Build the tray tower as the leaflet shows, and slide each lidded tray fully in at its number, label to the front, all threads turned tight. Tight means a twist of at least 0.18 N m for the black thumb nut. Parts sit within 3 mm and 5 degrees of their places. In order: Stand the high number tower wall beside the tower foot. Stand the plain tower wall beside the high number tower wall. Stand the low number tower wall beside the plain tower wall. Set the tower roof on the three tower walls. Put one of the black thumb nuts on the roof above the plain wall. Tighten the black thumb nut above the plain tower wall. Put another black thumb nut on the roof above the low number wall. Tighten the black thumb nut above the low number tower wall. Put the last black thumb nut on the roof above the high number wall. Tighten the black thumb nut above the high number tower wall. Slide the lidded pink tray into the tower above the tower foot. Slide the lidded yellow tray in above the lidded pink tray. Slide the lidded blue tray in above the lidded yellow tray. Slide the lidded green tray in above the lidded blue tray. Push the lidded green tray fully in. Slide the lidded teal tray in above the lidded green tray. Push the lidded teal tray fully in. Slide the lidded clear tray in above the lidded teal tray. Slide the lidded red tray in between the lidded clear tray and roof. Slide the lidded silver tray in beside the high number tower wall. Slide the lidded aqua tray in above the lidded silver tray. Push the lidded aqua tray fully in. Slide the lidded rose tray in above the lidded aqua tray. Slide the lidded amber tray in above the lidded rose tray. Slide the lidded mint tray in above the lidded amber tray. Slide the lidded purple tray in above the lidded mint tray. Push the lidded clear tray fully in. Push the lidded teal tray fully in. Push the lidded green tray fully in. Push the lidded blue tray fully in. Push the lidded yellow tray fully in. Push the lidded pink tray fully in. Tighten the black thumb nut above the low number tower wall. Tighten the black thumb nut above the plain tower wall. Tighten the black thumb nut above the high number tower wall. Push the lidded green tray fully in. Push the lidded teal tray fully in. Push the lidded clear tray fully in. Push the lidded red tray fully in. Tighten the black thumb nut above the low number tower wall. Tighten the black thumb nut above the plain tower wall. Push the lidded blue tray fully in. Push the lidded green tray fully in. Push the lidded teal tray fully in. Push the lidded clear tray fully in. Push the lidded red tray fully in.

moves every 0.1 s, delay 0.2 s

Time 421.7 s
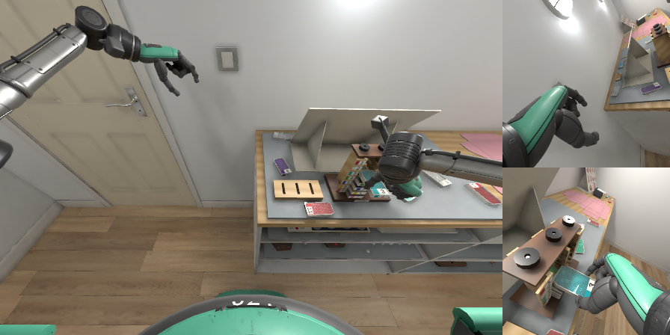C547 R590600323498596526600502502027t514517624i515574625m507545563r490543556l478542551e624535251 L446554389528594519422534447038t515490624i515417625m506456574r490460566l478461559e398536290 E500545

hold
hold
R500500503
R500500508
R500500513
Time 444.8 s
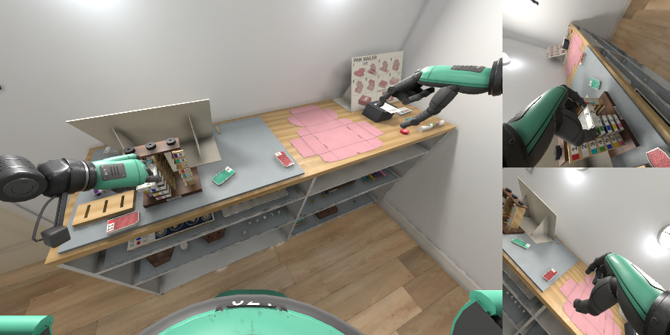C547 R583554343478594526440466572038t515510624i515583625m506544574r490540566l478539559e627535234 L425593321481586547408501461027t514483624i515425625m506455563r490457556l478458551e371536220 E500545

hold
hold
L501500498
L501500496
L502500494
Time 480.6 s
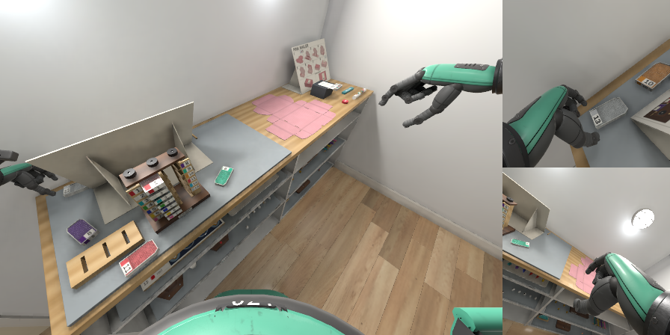C548 R585553343478594526440466572038t515510624i515583625m507544574r490541566l478539560e627533234 L325618337517598512556500417040t515491624i515416626m506457574r490460566l479461559e371540245 E500545

hold
L501504502
L501508504
L502513506
L502516507
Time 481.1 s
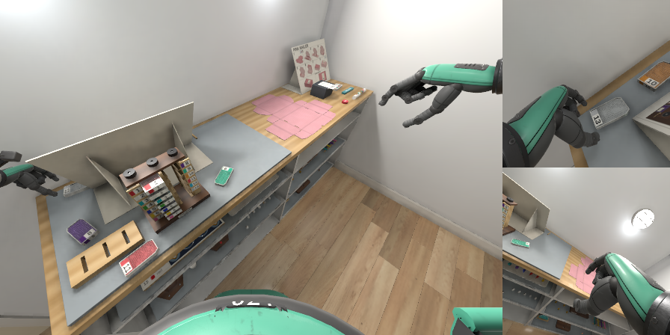C548 R585553343478594526440466572038t515510624i515583625m507544574r490541566l478539560e627533234 L325620338517598512557500418040t515491624i515416626m506457574r490460566l479461559e371541247 E500545

L501517505
L501516503t500498500i500502500
L501512501t500495500i500505500
L501507500
L500503500500499500500t500496500i500505500
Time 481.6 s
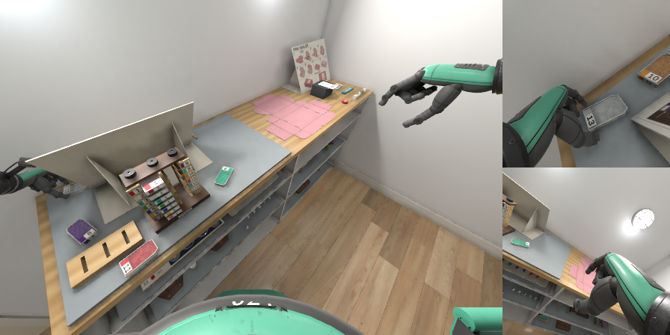C548 R585553343478594526440466572038t515510624i515583625m507544574r490541566l478539560e627533234 L325628341517598512557500418039t515490624i516417626m506457574r490460566l479461559e373545252 E500545

Lt500497500i500505500
Lt500497500i500505500
Lt500496500i500505500
Lt500501500i500501500
Lt500493499i500507499m500500499r500500499
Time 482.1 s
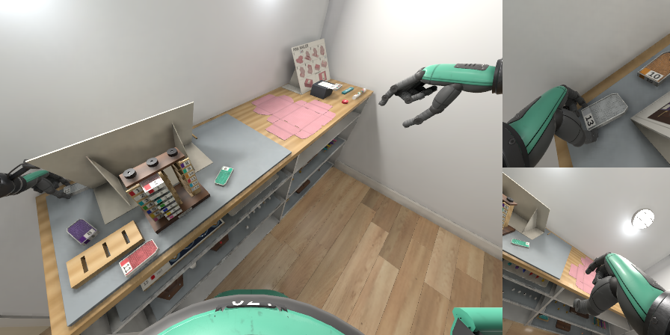C548 R585553343478594526440466572038t515510624i515583625m507544574r490541566l478539560e627533234 L325630341517598512557500418030t515485625i515424626m506457574r490460566l479461559e374546253 E500545

L500497500t501485498i501515497m500500497r500500497l500500498
L500494500t501479496i502520495l501500497
L500489499m500500497r500500497
L500484500t501478496i502521495m500500497r500500497l501499497
L500484500m500500497r500500497
L500487500m500500497r500500497l500500498
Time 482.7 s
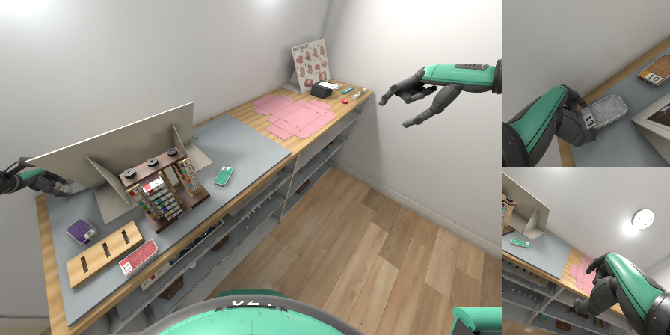C548 R585553343478594526440466572038t515510624i515583625m507544574r490541566l478539560e627533234 L325626341517598512557500418027t515483624i515426625m506456570r490460563l479461557e373544252 E500545

L501493500m500500497r500500497l500500498
L500497500
Lm500500497r500499498l500499498
hold
L500499500
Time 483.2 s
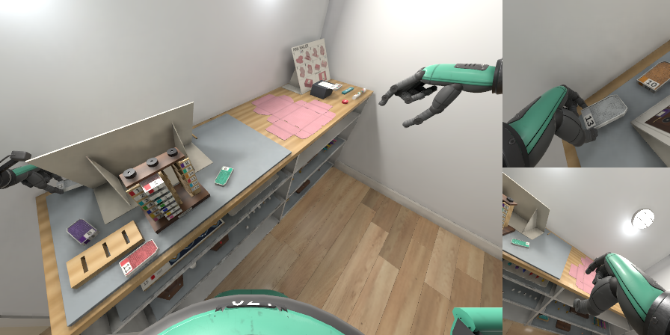C548 R585553343478594526440466572038t515510624i515583625m507544574r490541566l478539560e627533234 L325622341517598512558500418027t515483624i514426625m506456566r491460558l479460553e372542250 E500545

L501494499m500499498r499499499l500499499
L503486497
L505474495
L507463493r500499499
L509454490
